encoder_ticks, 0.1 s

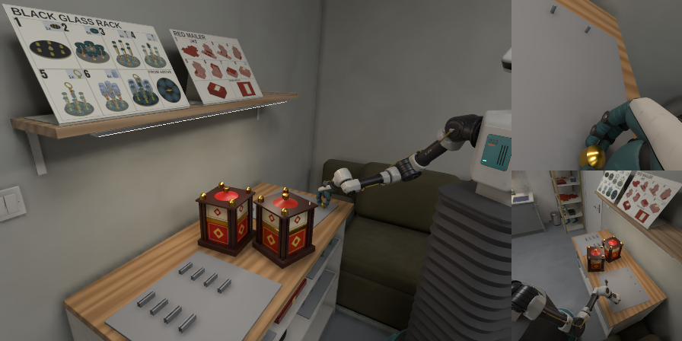R joints -5 43 82 6 -69 81, 350 -607 30, 0 0 -100, 25 -97 0, 19, tips 15 30 124, 23 64 125, 6 64 125, -10 40 60, -21 40 54. Torso joints 443. Base. Camera 1091 669 724, -25 -91 -33, -96 27 0
1989,2535,2979,2117,1262,2965,19,15,30,124,23,64,125,6,64,125,-10,40,60,-21,40,54,443,0,0,2048

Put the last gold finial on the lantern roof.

1966,2575,3055,2156,1231,2950,5,15,33,123,23,64,125,6,62,124,-10,41,59,-21,41,53,443,0,0,2048
